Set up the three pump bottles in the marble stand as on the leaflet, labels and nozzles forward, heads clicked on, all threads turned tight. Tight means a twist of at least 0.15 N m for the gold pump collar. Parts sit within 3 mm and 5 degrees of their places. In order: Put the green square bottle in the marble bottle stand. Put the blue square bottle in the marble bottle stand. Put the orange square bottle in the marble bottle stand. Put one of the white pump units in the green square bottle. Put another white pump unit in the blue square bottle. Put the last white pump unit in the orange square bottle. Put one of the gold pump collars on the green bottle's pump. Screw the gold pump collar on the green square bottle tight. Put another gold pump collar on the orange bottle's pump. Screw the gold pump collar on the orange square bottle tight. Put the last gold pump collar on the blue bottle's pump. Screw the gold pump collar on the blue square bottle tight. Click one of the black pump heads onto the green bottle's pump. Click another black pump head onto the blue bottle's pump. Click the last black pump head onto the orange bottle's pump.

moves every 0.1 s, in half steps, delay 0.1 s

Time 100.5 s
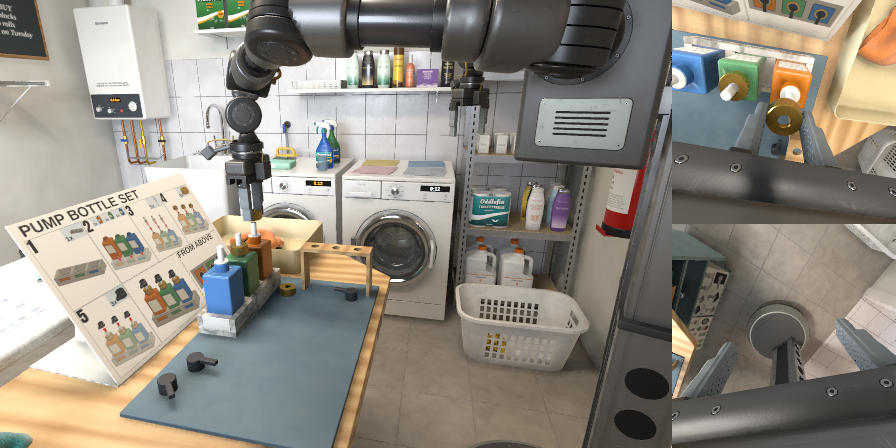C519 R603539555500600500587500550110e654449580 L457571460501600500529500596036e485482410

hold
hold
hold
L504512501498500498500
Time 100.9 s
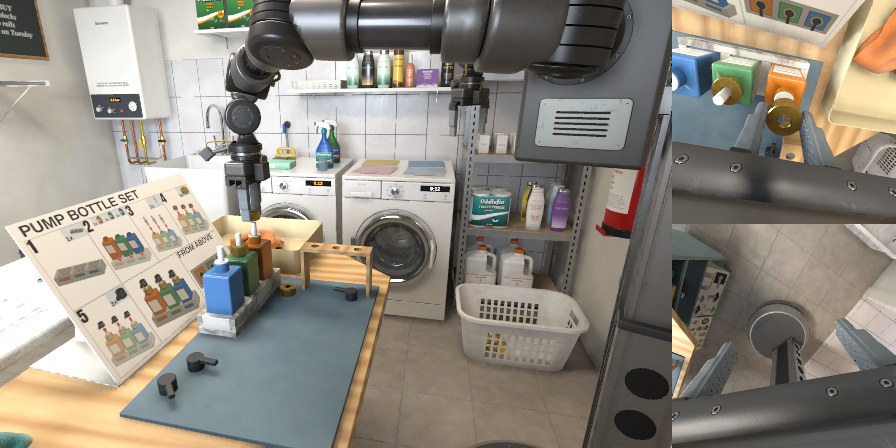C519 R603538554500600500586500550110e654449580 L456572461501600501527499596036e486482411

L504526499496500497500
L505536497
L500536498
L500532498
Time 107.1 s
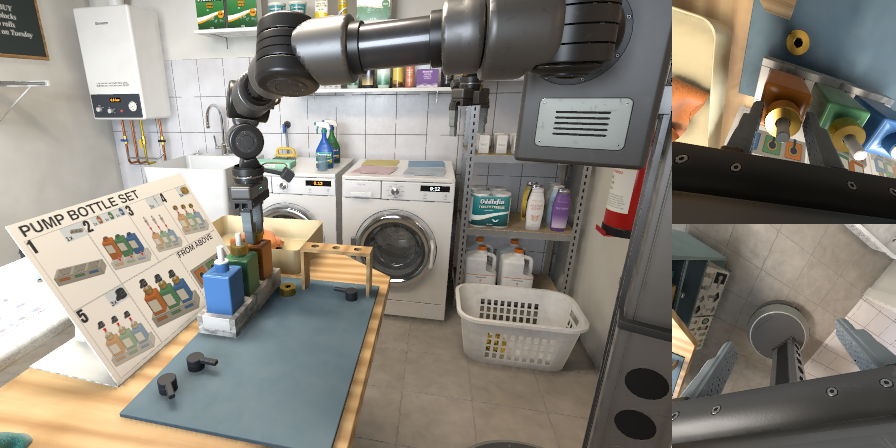C519 R603538555500600500587500550110e654449580 L457584460502600499493499400045e486493413

L500500500498378502500e500498500
L500500498498378500500e498500502
L500498500498380500500e499498504
L502500500498388500500e502500500
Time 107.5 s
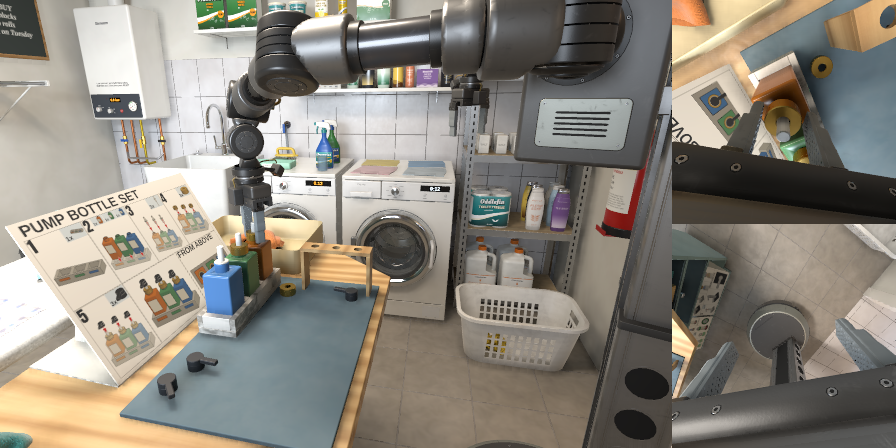C519 R603538555500600500587500550110e655449580 L457584460502600499569498428045e486493413

L502500500498402502481
L500500500498434500500e502500502
L500500500500470500500
hold
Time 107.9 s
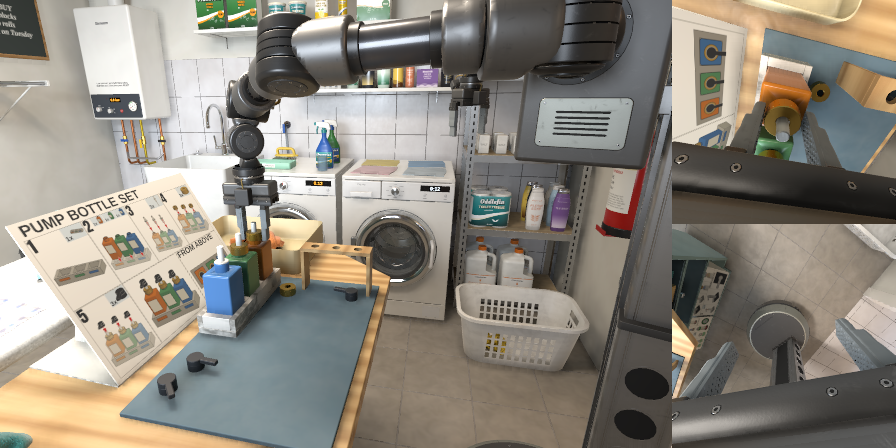C519 R603539555500600500587500550110e654449580 L457584460502600499597498477037e486493413

hold
L500500498500524500500
L500500498500556500500
L500500500500588498500
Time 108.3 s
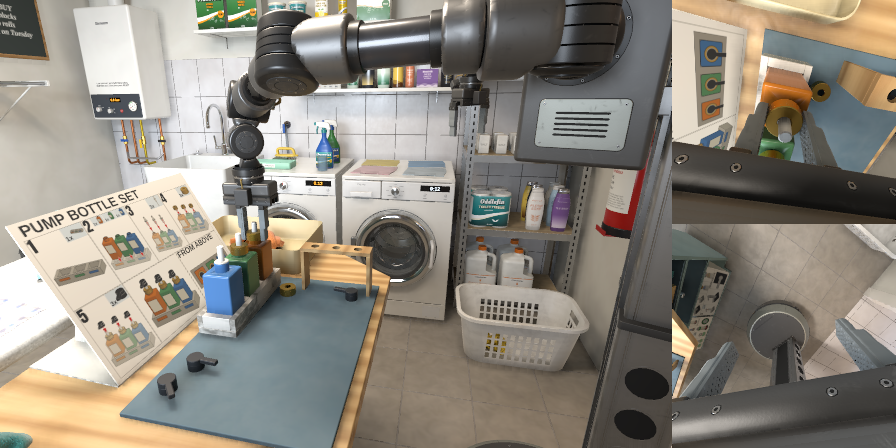C519 R603538555500600500587500550110e655449580 L457584460502600499595498469036e486492413

L500500500502608498500
L502500500502618498500
L502500500502622498500
L502500500502622498500
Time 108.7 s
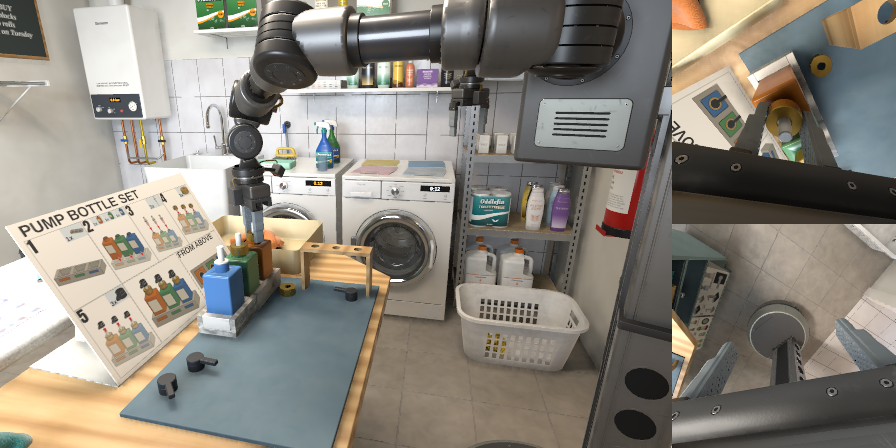C519 R603539555500600500587500550110e655449580 L457584460502600499550498413036e486489414

L500500500502622498500
L500500500504620499500e498494498
L500500500504620499500e499504494
L500500500504622499500e495504493
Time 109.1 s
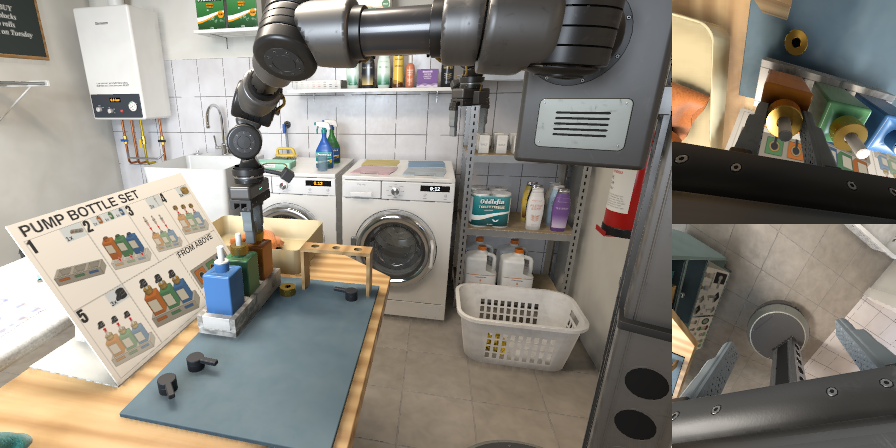C519 R603538555500600500587500550110e655449580 L457584460502600498469499405036e487486416

L500500500504622499500e501502496
L502500500502622498500
L502500500502622498500e500498500
L502500500502622498500e500502498
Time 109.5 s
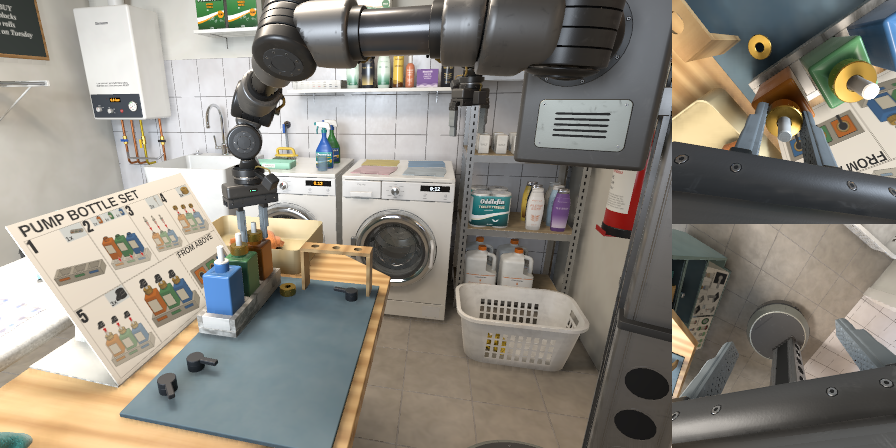C519 R603538555500600500586500550110e655449580 L457584460501600498409500459036e487486416

L502500500503622496500e498506498
L502500500503622496500e498502500
L502500498503622496500e500504498
L504500499503612496500
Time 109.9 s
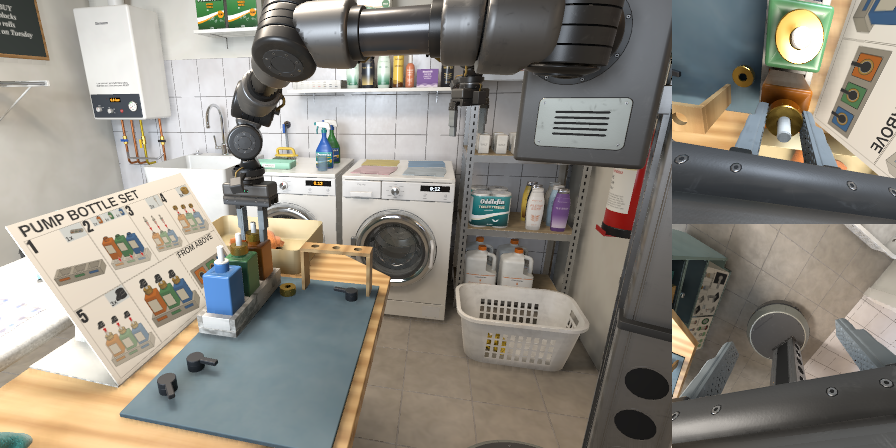C519 R603539555501600500587500550110e654448580 L457584461501600499409501541036e487486415

L504500499500596498500
L502500498500564498500
L500498498498532498500
hold
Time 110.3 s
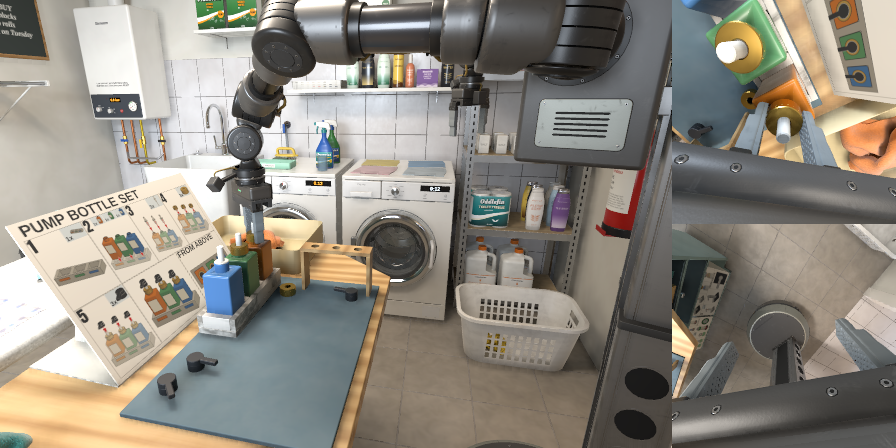C519 R603538555500600500587500550110e655449580 L457585461501600500445501584036e487484416

hold
L502500498500498500510
hold
hold
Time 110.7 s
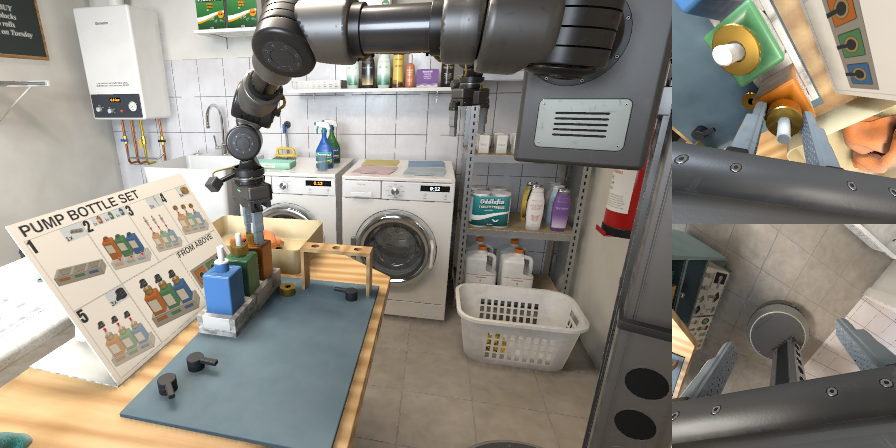C519 R603539555500600500587500550110e655449580 L457585460502600499446501584046e487484416

L500498500
hold
L500500500498478500500
L500500500498446502500
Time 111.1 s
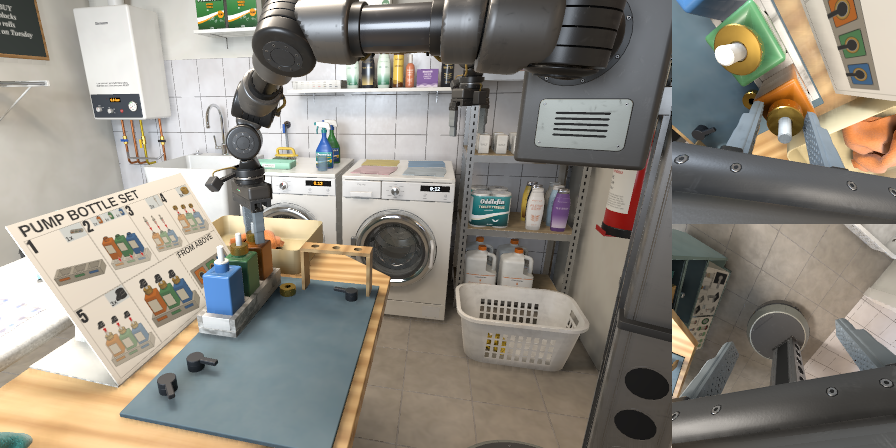C519 R603539555500600500587500550110e655449580 L457584460502600499445502584046e487484416

L500500500498412502500
L500500500498392502500
L500500498498382500500
L500500500498380502500
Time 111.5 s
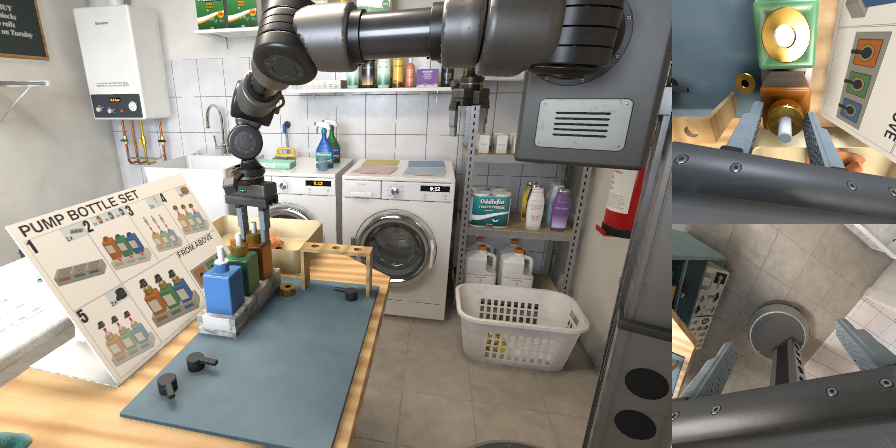C519 R603538555500600500587500550110e655449580 L457585461502600499407502537046e487487415

L500500500498378502500
L500500500498378502500
L500500498498380502500e499512496
L500500500498380502500e500502500
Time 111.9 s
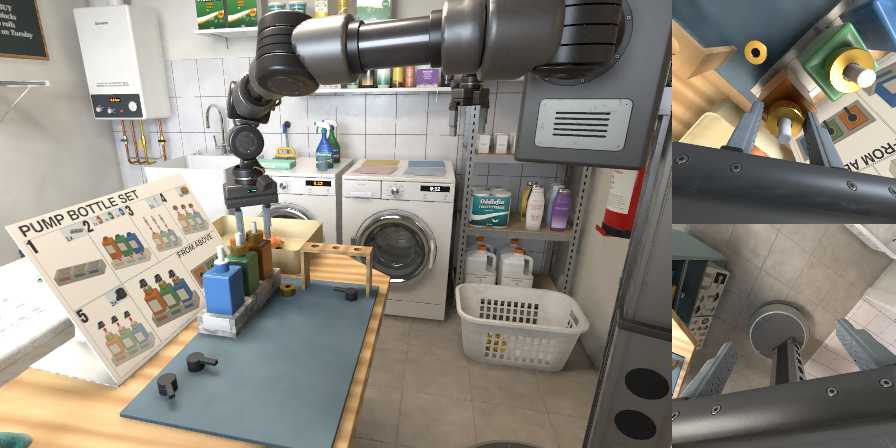C519 R603538555500600500587500550110e655449580 L457584461502600499410501455046e486492414

L500500500498380502500
L500500500498378502500e500502500
L500500500498378500500e502496500
L500498500498378502500e500492502
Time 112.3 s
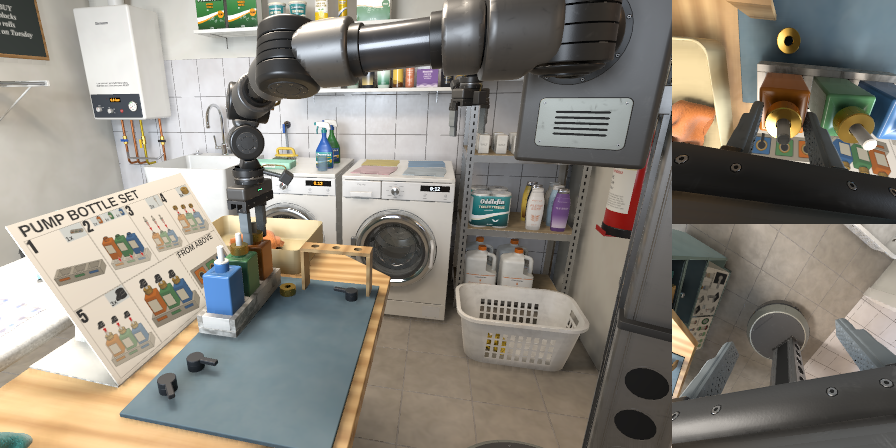C519 R603539555500600500587500550110e654449580 L457585460502600499472499404046e486494413

L500500500498378502500e500496502
L500500498498378502500e498498500
L500500500498378500500e502500500
L500500500498378500500e500504502
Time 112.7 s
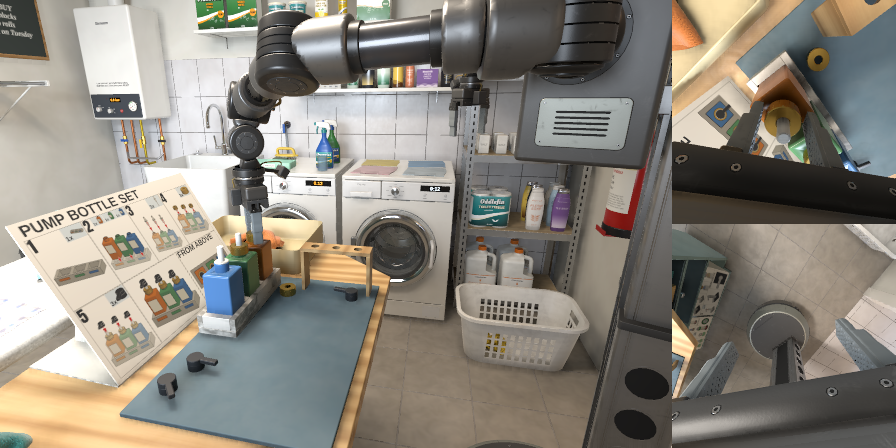C519 R603538555500600500587500550110e654449580 L457584460501600499553498415046e486493413

L500500500498388502500e500502500
L500500500498402502480
L500500500498434500500e502500502
L500500498500470500500
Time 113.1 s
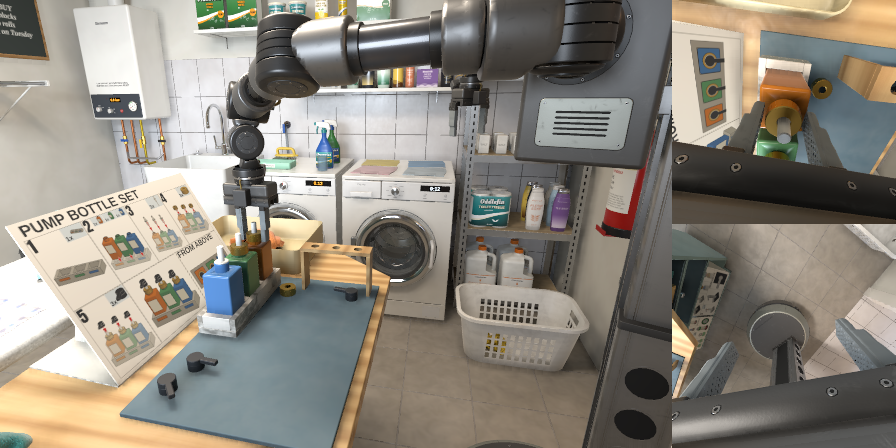C519 R603539555500600500587500550110e654449580 L457585461502600499596498472037e486493413

hold
hold
L500500500500526498500
L502500500500558498500
